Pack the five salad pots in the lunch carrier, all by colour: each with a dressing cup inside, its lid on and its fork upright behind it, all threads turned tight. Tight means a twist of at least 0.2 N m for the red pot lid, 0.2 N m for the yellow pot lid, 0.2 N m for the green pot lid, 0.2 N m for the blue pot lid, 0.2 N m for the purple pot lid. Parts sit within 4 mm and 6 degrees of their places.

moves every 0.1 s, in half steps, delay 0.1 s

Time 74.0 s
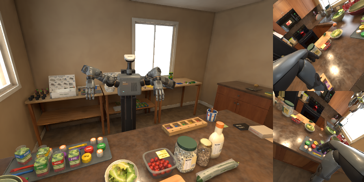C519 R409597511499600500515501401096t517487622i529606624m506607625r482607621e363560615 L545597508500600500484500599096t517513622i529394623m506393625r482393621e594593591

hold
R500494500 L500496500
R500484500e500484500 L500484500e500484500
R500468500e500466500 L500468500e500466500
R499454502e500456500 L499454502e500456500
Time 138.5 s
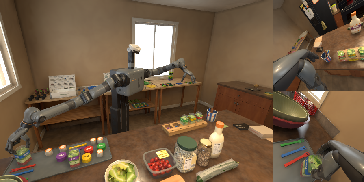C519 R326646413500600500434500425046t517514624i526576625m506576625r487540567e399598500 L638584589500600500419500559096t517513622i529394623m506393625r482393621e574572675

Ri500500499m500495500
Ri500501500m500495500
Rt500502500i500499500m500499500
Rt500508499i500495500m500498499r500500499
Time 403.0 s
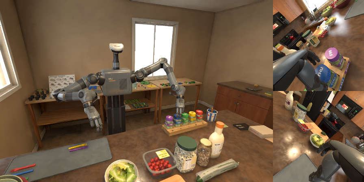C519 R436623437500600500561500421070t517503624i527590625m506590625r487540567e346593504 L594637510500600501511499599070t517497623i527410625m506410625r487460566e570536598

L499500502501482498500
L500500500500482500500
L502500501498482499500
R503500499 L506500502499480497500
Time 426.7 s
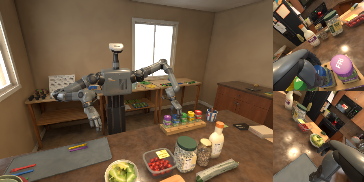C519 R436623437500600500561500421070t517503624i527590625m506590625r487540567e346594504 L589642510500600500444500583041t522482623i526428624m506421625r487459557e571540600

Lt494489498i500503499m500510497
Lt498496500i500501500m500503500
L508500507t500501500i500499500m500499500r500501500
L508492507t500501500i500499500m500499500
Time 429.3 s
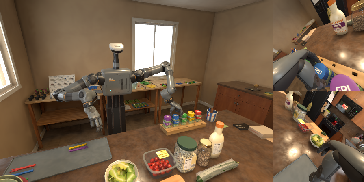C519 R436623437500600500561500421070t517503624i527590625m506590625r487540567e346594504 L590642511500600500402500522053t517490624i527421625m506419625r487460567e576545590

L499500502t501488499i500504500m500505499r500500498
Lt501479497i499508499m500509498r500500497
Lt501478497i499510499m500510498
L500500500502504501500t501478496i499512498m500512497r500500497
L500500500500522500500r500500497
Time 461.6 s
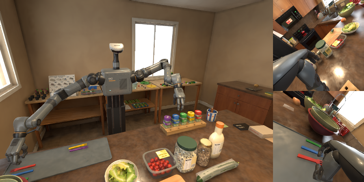C519 R330661404500600500506500400012t517527607i526566609m506544575r487540567e342597515 L581605482500600500487500599087t517505624i528402625m506402625r487460567e573539594

R505534504500504500500
R506550507
R505550504
R500536504
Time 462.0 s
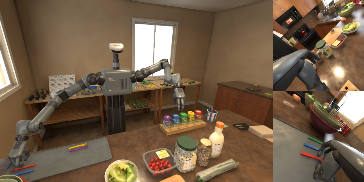C519 R331670405500600500505500400012t517527607i526566609m506544575r487540567e344601514 L581605482500600500487500599087t517505624i528402625m506402625r487460567e573539594

R498518510
R493508517
R491508522 L497500501
R490508520 L496500498
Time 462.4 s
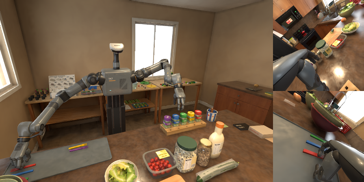C519 R331671407500600500505500400012t517527607i526566608m506544575r487540567e344601516 L582605482500600499487501599087t517505624i528402625m506402625r487460567e573539594

R491506518
R494500515i500501502
R498484510
R508472501
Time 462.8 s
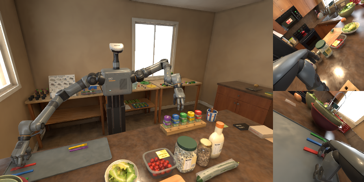C519 R329670411500600500505500400012t517527607i526567610m506544575r487540567e341600520 L581605482500600500487500599087t517505624i528402625m506402625r487460567e573539594

R526470493500498500500
R540478492500496500500i500500499
R544484492 L502500501
R538492492500498500500
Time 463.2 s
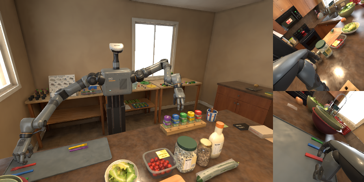C519 R337665409500600500506500400012t517527607i526567609m506544575r487540567e340598520 L581605482500600500487500599087t517505624i528402625m506402625r487460567e573539594

R519498495
hold
hold
R470508501501502498500
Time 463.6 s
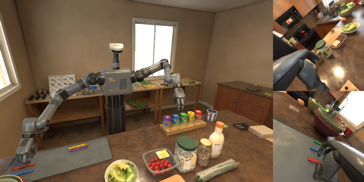C519 R339665408500600500507500400012t517527607i526567609m506544575r487540567e341599520 L581605482500600500487500599087t517505624i528402625m506402625r487460567e573539594

R447518498501506498500
R454532496 L498500499
R475538498
R489526506
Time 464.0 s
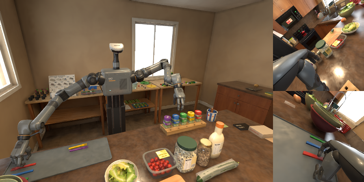C519 R330671408501600500504500400012t517527607i526567609m506544575r487540567e343601517 L581605482500600500487500599087t517505624i528402625m506402625r487460567e573539594

R495508513
R494506521i500500501
R492504519
R495490511e487484512
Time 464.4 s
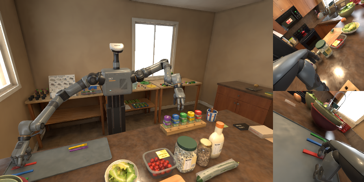C519 R330671410501600500504500400012t517527607i526566608m506544575r487540567e342601519 L581605482500600500487501599087t517505624i528402625m506402625r487460567e573539594

R501474503i500500501
R519470497
R535474493500498500500
R545482490 L503500503
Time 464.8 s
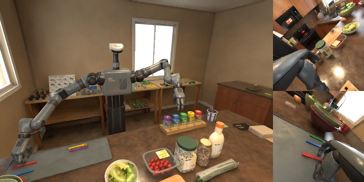C519 R331667411501600500504500400012t517527607i526566609m506544575r487540567e339597521 L581605482500600500487500599087t517505624i528402625m506402625r487460567e573539594

R543488490502498501500
R528496494 L500500500
hold
hold
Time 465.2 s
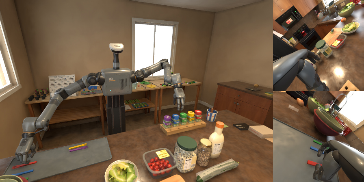C519 R339664409500600501506501400012t517527607i526566609m506544575r487540567e340597520 L581605482500600500487500599087t517505624i528402625m506402625r487460567e573539594

hold
R497520501498502499500 L500500500
R498542499497504501500
R501548498
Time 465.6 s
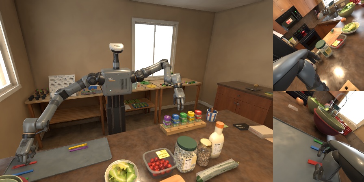C519 R338667409501600500505500400012t517527607i526566609m506544575r487540567e340598520 L581605482500600500487501599087t517505624i528402625m506402625r487460567e573539594

R502536496 L500500500
R503520499
hold
R501508503
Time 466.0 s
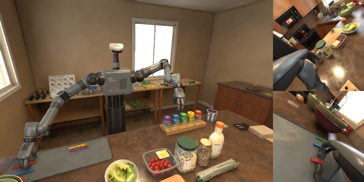C519 R339673409500600499504499400012t517527607i526566609m506544575r487540567e343602519 L581605482500600500487501599087t517505624i528402625m506402625r487460567e573539594

Rt500499501
hold
R499504502
R499502502
R499500502t500499501
hold
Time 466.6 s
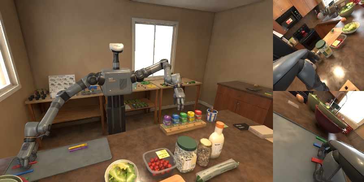C519 R339673409500600500504500400012t517527607i526566609m506544575r487540567e342602519 L581605482500600500487500599087t517505624i528402625m506402625r487460567e573539594

Rt500499501
R499502502i500501500
L498500499
Lt500501500i500499500m500506499
Lt500503500i500497500m500528492
Ri500499500 Lt500506499i500495499m500548472
Rt500498501 Lt501506499i501495499m500545456
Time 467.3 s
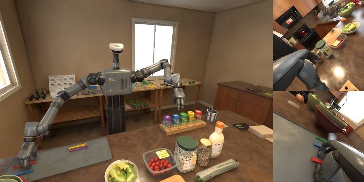C519 R339673409500600500504500400012t517527608i526567609m506544575r487540567e342602519 L581605482500600500487500599084t516506624i528400625m506411623r487460567e573539594

Lt500505499m500526461
Lt500503499m500508481
Lm500502493
Lm500500496
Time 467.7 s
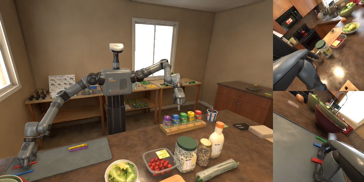C519 R339673409500600500504500400012t517527608i526566609m506544575r487540567e342602519 L581605482500600500487500599070t517512622i529395624m506456579r487460567e573539594

Lm500500496
Rt500503500i500495500 Lt500496501i499504501
Rt500504500 Lt500490502i499509501
Ri500495500 Lt500489502i499511501
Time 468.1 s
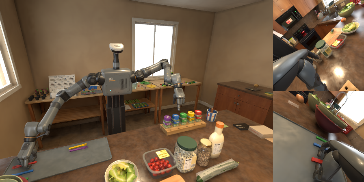C519 R339673409500600500504500400011t517527608i526565609m506544575r487540567e342602519 L581605482500600500487500599070t517512622i529396624m506456575r487460567e573539594

Rt500503500i500495500 Lt500488501i499512500
R501502498i500495500 L502500501t500488500i499511500
Rt500502500i500495500 Lt500490500i499511500
Rt500502500i500495500 L500500500t500490500i499511500
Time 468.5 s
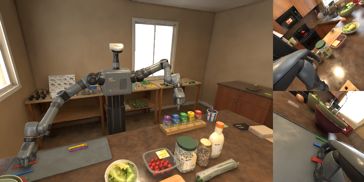C519 R339673409500600500504500400003t518531607i525557609m506544575r487540567e342602519 L581605482500600500487501599045t517496624i527413625m506456575r487460567e573539594

Rt500499500i500499500m500500499 Lt500489500i499511500
Rt500502499i500498498m500500498r500500498 Lt500491500i499510500
Rm500500497r500500497 Lt500492500i500505500
Rt501505499i500496498m500500497 Lt500503500i500503500
